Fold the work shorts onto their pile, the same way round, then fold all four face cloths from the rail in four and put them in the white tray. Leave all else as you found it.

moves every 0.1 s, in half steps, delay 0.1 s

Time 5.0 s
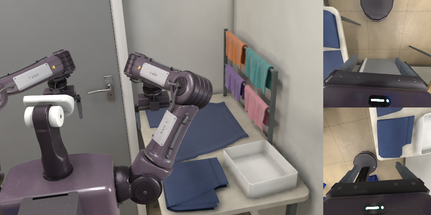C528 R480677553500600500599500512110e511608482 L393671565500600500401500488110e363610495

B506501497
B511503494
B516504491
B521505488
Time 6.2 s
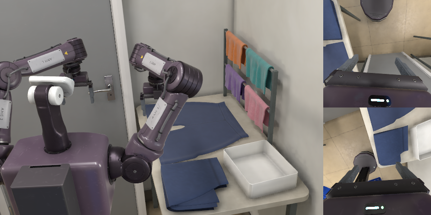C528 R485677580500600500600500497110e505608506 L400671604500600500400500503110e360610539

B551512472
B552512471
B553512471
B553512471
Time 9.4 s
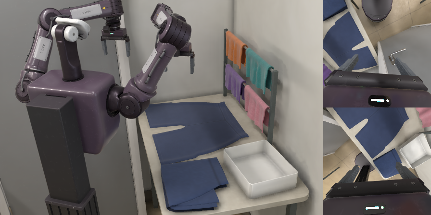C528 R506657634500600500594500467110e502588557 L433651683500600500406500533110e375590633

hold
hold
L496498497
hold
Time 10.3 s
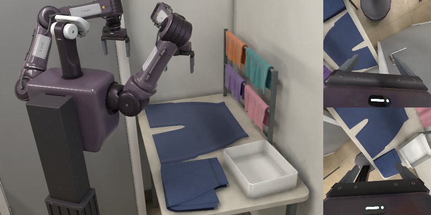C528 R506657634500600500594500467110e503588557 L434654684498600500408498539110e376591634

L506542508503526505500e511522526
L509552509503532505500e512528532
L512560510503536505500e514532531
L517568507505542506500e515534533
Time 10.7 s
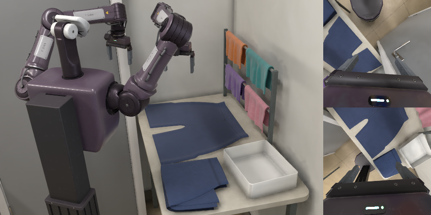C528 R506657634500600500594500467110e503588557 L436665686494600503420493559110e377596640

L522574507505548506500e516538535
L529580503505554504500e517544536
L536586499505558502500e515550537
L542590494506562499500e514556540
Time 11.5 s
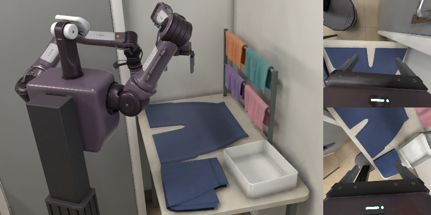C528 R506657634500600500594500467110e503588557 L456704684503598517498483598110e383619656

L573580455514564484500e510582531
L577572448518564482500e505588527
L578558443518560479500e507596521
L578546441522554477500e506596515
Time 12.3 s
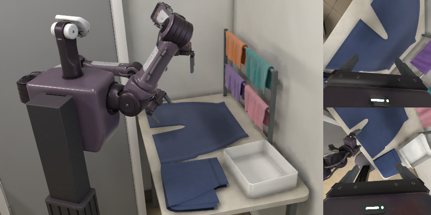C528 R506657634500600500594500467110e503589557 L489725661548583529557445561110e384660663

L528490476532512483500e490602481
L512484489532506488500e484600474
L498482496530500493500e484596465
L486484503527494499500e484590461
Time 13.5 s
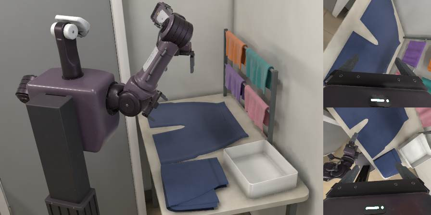C528 R506657634500600500594500467110e503589557 L478720664540576551556436552110e374712632

L446520517483494507500e486532448
L442524515481494508500e487528450
L440528511481494508500e488524452
L440530507481496508500e488520456
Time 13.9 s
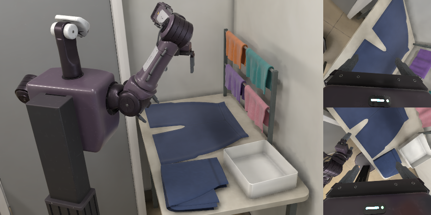C528 R506657634500600500594500467110e503589557 L466726667534585541557447563110e371719620

L444532505483496507500
L446532501484496508500
L450528499486498507500e492510468
L455526496487498505500e492508472
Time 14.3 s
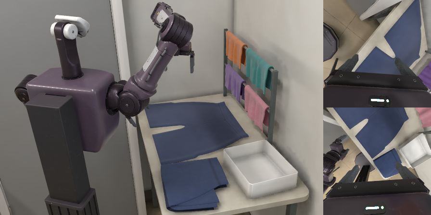C528 R506657634500600500594500467110e503589557 L455733668528591530558459570110e368723611

L461524494488498504500e494506476
L468518494490498503500e497504481
L475514495492500502500e498504488
L482510496494500501500
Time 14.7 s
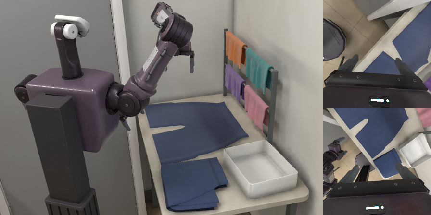C528 R506657634500600500594500467110e503589557 L448737667526594522558466574110e367724606

L489504497
L495500498
hold
hold
hold
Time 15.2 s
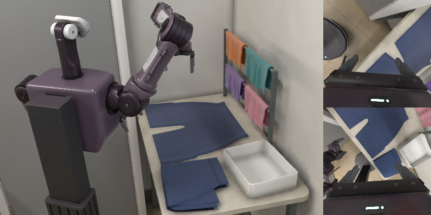C528 R506657634500600500594500467110e503589557 L446738667526594521558467574110e366724605

hold
L497498499
L496498500
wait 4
R501500497
R504502498502498499500
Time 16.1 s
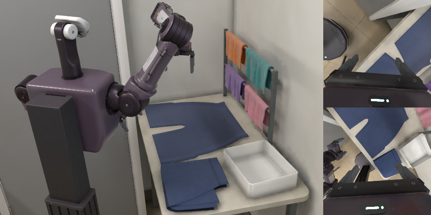C528 R506657634500600500594500467110e503589557 L446738667526594521558467574110e366724605

R508502498504496500500
R514506497506496499500
R519508497505494497500
R521510498506494499500e523516492
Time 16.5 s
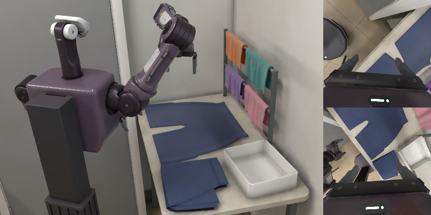C528 R510659633500600503596501471110e506591555 L446738667526594521558467574110e366724605

R525514500508492498500e532524488
R529518499510490497500e533530485
R530520498512490496500e533534481
R533524498513490495500e534538480
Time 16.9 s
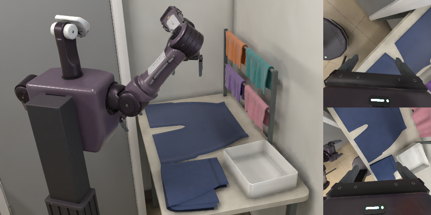C528 R516663634501599511597501477110e513597551 L446738667526594521558467574110e366724605

R534526500513488495500e537542480
R532530501513488495500e539548480
R531534504514488493500e538554478
R532536506516488492500e537562476
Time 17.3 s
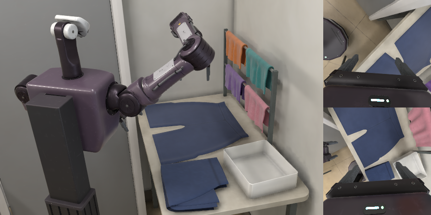C528 R525670634504598522599499486110e521608545 L446738667526594521558467574110e366724605

R529538507516486492500e535566477
R527542508518486491500e534574478
R522544511518486491500e532582479
R518544513519488490500e526586482
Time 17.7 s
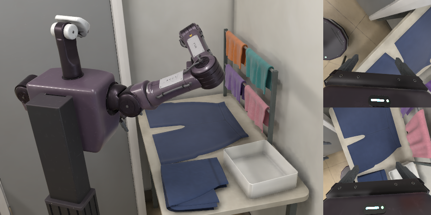C528 R531680637506594535600494497110e529625540 L446738667526594521558467574110e366724605

R513544516519488488500e523590483
R508542519519488488500
R502542521519490488500
R497540524520490487500
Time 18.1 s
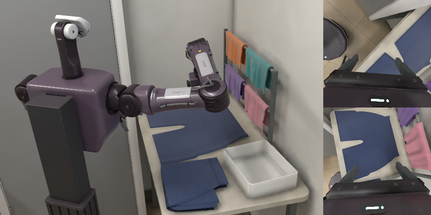C528 R534690641511587549599486504110e533646537 L446738667526594521558467574110e366724605

R491538525519492485500
R486532525519494485500e489596506
R483526527517494484500e485602510
R476522528517494484500e476604515
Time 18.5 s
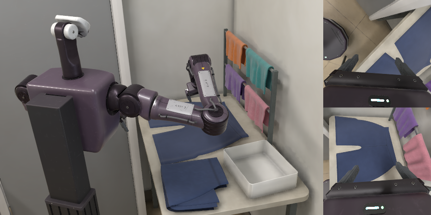C528 R532698648516577561596474507110e531669538 L446738667526594521558467574110e366724605

R472518528518496486500e467600519
R469514527518500486500e461596520
R470506529516502487500e458592527
R473502530517508489500e450588533
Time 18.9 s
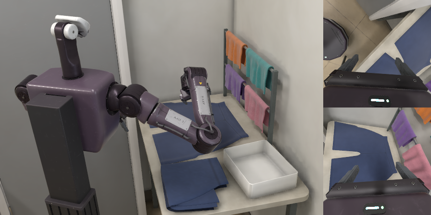C528 R526701654523567571593463504110e523691543 L446738667526594521558467574110e366724605

R481498533519516497500e443584534
R495500534519526506500e439576534
R507508530518536513500e436568534
R511518521516542521500e433562531
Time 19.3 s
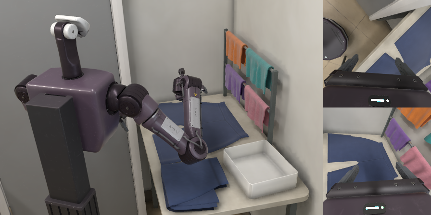C528 R525702662535558573593467481110e509707550 L446738667526594521558467574110e366724605

R507526512510544524500e431554532
R500534504505544527500e431546532
R494544497500544530500e434538530
R489554492497546533500e440530527
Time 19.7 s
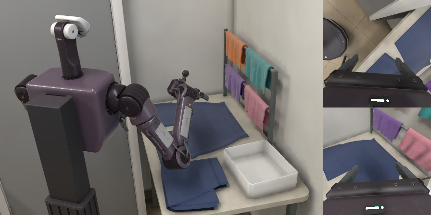C528 R526710664546564562586488450110e493718558 L446738667526594521558467574110e366724605

R486562487495548539500e445524524
R484568483494546539500e452516521
R482566482493544538500e462510518
R479564482491540534500e470508516
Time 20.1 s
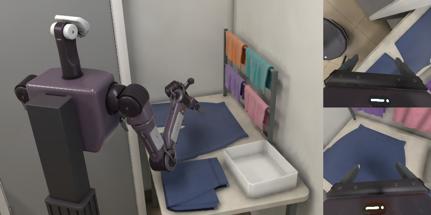C528 R523725661542580542563507423110e481723562 L446738667526594521558467574110e366724605

R479558482492536531500e475506513
R477552483492532527500e479504511
R476546484492528524500e481502510
R476538485492524520500e484502508
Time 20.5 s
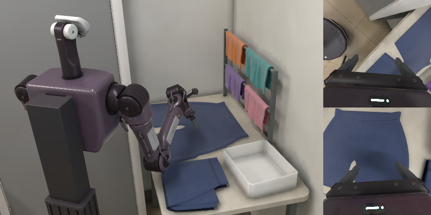C528 R518738657532591527539513409110e476724564 L446738667526594521558467574110e366724605

R477530487493520517500e489502508
R481522490494516514500
R484518490496512509500
R488510495498508505500
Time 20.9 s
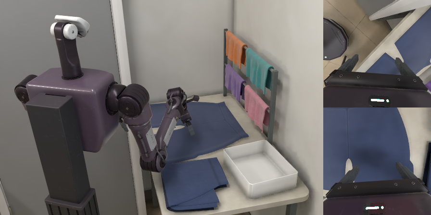C528 R514744655525595519526512404110e473725565 L446738667526594521558467574110e366724605

R494504497497504504500
hold
R497498499500500500500
hold
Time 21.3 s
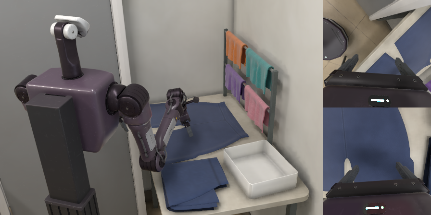C528 R514744654524596518524512404110e472725566 L446738667526594521558467574110e366724605

hold
hold
hold
R496496497
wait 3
B502499500
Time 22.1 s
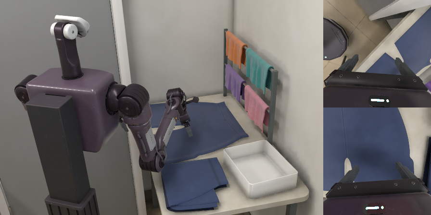C528 R513744654524596518524512404110e472725565 L446738667526594521558467574110e366724605

B508496501
B517492502
B526487502
B535482503
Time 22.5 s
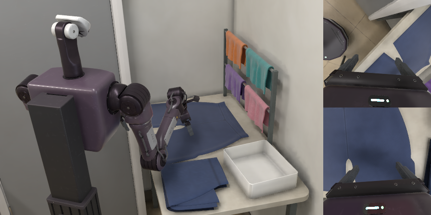C528 R516744658524595518524512404110e478724571 L449738670526594521558467574110e372724611

L503500501 B541479504
B546477505
B549475505
B550475505
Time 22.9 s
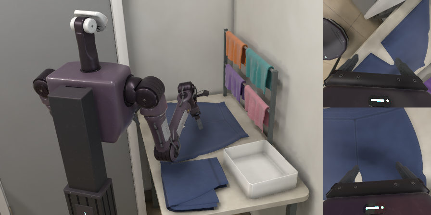C528 R531744675523596518525512404110e494725588 L464738686525594522557467575110e387724626

B548476504
B546477504
B541479504
B534483504
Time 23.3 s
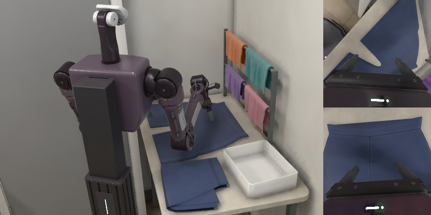C528 R547744693523596518527512404110e509725605 L479738704525594522556468576110e402724641

B525487503
B516491501
B507496500
hold
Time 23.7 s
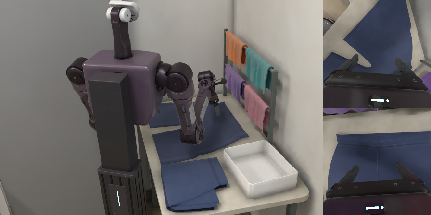C528 R554744702523596518527512405110e516725611 L486738712525594522556468576110e408724647

hold
hold
hold
hold
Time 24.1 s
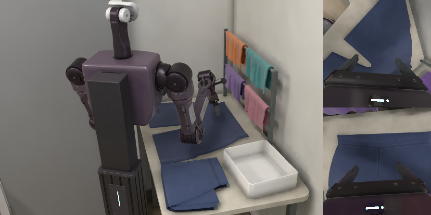C528 R553744701523595519527512405110e516725611 L485738711525594522556467576110e408724647

hold
hold
hold
hold
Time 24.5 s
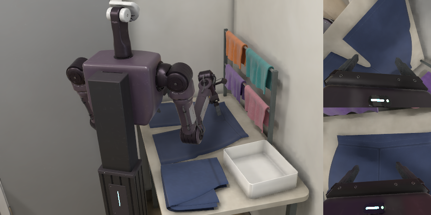C528 R554744702523596519527512405110e516725611 L486738712525594522556467576110e408724647

R501500506500500500460 L499500507500500504460
R504500516499502498460 L502500517499498507460
R505502522499502498460 L502500521500498509460
R505502522499502498500 L500500522501498511500
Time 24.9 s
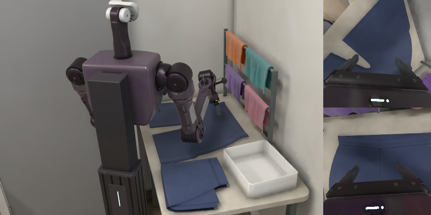C528 R554744704524595518527511404108e518724614 L486738714521595522556470577106e410723652

R504502525499502498460 L500500525500498513460
R506502529498502496460 L499502528500498513471
R507502530496502497474 L498502530501496515500
R506502533497502499500 L497504533500496518500
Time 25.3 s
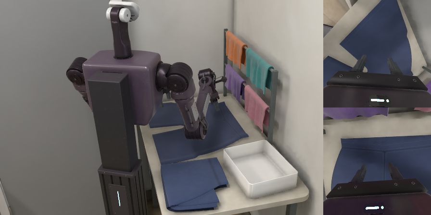C528 R556746710526595516525509404050e522722619 L487739720511597522558475578055e413720660

R507504535499502498500 L495504534500496518500
R508504537498502496500 L494504532499496516500
R510502536498504496500 L493506533500496518500
R508502537498504496500 L492506536500498518500
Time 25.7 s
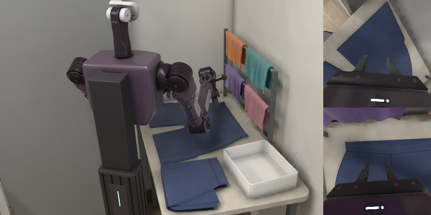C528 R558747719527595513524507403045e526718627 L486740728497597522558484580055e417715669

R507504539498502496500 L492506536500498518500
R509504538498502496500 L491508534502498517500
R508504537 L488508533504498516500
R508502537499502498500 L485508533504498516500
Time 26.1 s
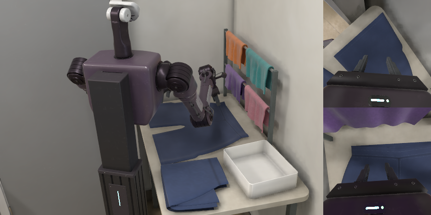C528 R561748727530595511521504402045e530714635 L485743736482596523559491581055e420710676

R507502535498504496500 L483508532503498514500
R506502533498504496500 L482510530504498512500
R507502530499502498500 L480510526504498512500
R506500529499502498500 L478510523504500512500
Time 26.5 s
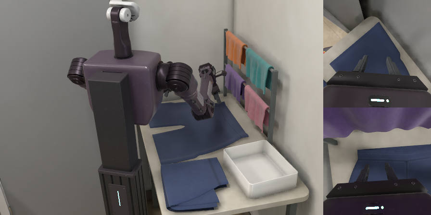C528 R563750736532594508519502402045e531708643 L481745744472593525558496581055e421706681

R504502525 L480508522503500510500
R503502523499502498500 L481510519503500510500
R502500521 L483508516502500508500
R502498517499500498500 L484506513502498508500
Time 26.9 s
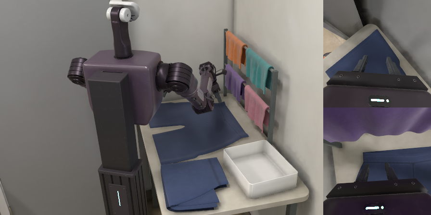C528 R564751742533594506517501402045e532703649 L478748748464589527558499581055e421703684

R499498507499500498500 L489502508
R498498501
hold
hold
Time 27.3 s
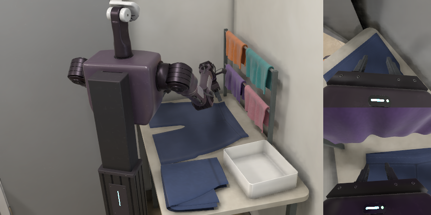C528 R565751744534594506517500401045e532702650 L476748750461588527557500582055e422702684

L496498497
hold
R499500498 L493500499
R503502501 L488504502
R505506502 L480508506501500502500
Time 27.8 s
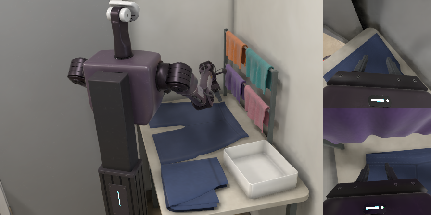C528 R565751744534594506517500402045e532702651 L475749750461588527557500582055e421703684

R506508503 L475510509504500503500
R508512503 L473512509
R508512503 L472514510502500504500
R508514503 L473518512502500504500
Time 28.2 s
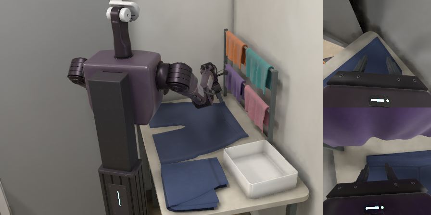C528 R568754745534594506517500401045e532700652 L470752753459587528557500582055e417704685

R508514503 L473520512502500504500
R507516501 L473522512502500504500
R504516500 L474520511504500503500
R502514499 L478520509
